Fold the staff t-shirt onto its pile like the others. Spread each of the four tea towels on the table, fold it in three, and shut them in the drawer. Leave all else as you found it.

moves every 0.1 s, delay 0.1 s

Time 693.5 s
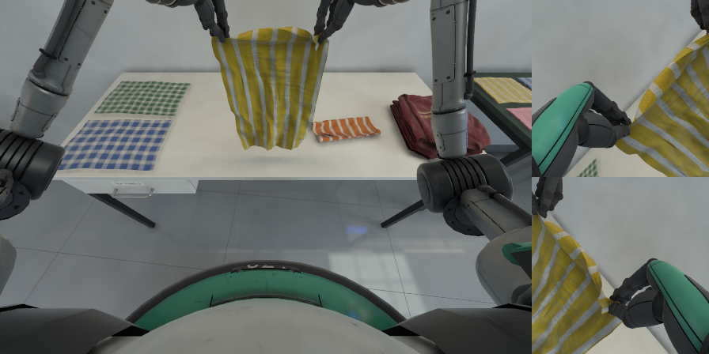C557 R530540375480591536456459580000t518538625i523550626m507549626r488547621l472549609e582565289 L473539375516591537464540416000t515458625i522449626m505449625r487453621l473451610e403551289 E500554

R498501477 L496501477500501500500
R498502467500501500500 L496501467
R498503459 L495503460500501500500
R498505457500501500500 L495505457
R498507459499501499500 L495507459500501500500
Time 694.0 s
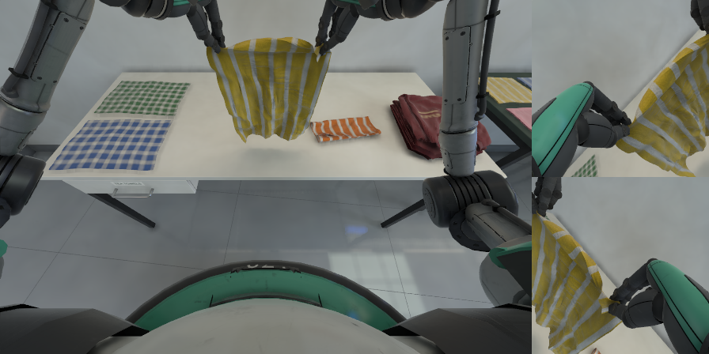C557 R529541361480591537457458580000t518538625i523550626m507549626r488547621l472549609e586570283 L471540361516591538463541417000t515458625i522449626m505449625r487453621l473451610e397553283 E500554

R498508463499502499500 L495508463499501500500
R498509467 L496509467499501500500
R499510470 L496510471499501500500
R500510475499501500500 L497510475500502501500
R500512480 L498512479499502501500
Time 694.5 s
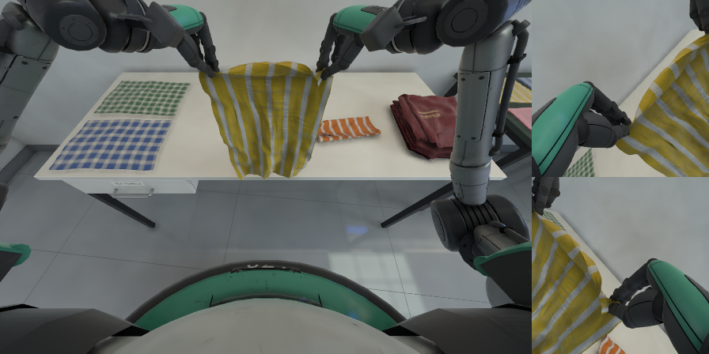C557 R528545344481591537458459581000t518538625i523550626m507549626r488547621l472549609e590576275 L470544343518591537462541417000t515458625i522449626m505449625r487453621l473451610e388554272 E500554

R500515485498501499500 L498515484498501501500
R500519488496501498500 L498519489496500501500
R501526491495501497500 L499525492495500502500
R501531493495500497500 L499531493494500503500
R501533495495500497500 L499534494495500503500
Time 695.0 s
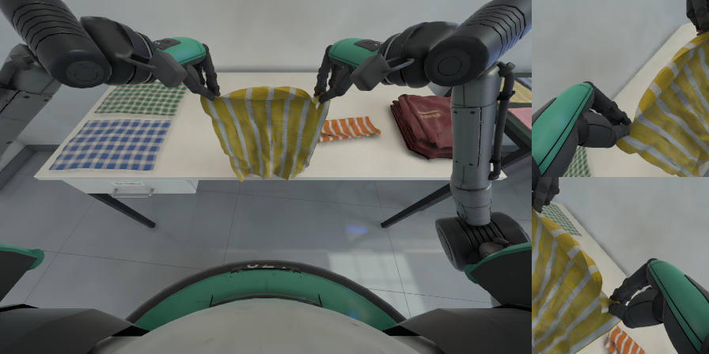C557 R528556337484594532459465584000t518538625i523550626m507549626r488547621l472549609e593580266 L470555336516594532460535415000t515458625i522449626m505449625r487453621l473451610e384556265 E500554

R501531496495500497500 L499532496495500503500
R501524498 L499524498
R501515499498500499500 L499515500498500501500e498499496
R501507500e498504496 L498508500
R501503500
